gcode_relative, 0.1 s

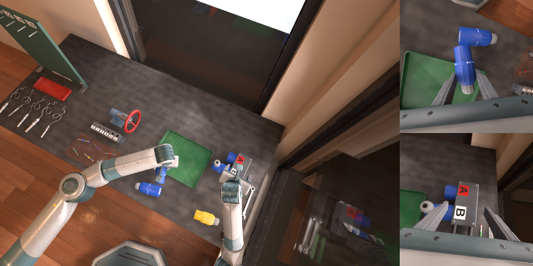R 778 -456 115, 56 -12 -82, -20 -98 0, 98. L 696 -91 112, 1 20 -98, -26 95 19, 51. Camera 472 -341 1199, 38 10 -92, 28 -96 1

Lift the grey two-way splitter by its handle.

T1 G91 G1 X6.2 Y-0.4 Z-9.3
T2 G91 G1 X0.0 Y0.0 Z0.0 A0.0 B0.0 C0.0 S40.9
